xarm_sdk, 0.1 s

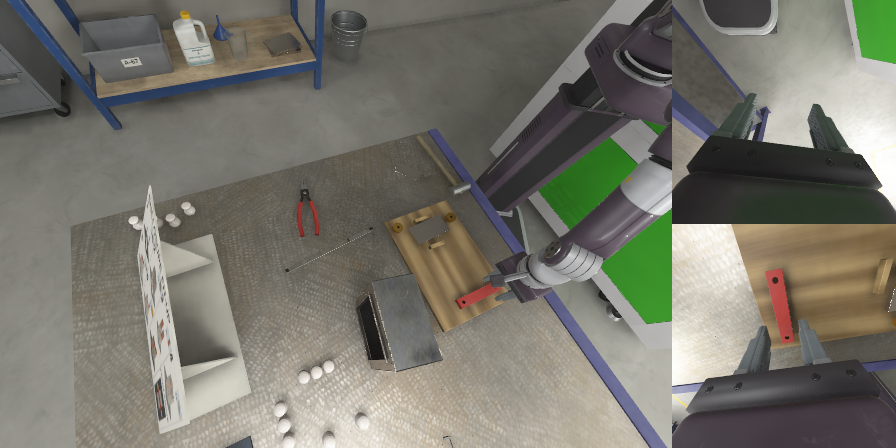R 496 -376 101, -1 0 -100, -86 -51 1, 41. L 340 240 210, -1 0 -100, 18 98 0, 73. Base. Camera 720 -811 755, -45 3 -89, -12 99 9
right.set_servo_cartesian([495.9, -376.1, 101.2, 179.4, 0.7, -59.3])
right.set_gripper_position(369)
left.set_servo_cartesian([340.4, 240.0, 209.9, 180.0, -0.4, 169.6])
left.set_gripper_position(657)
base.move(0.0, 0.0, 0.0)

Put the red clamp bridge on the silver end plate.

right.set_servo_cartesian([500.2, -378.8, 85.0, 179.7, 0.1, -59.3])
left.set_servo_cartesian([340.3, 240.3, 209.7, 180.0, -0.5, 169.6])
base.move(0.2, 0.0, 0.0)
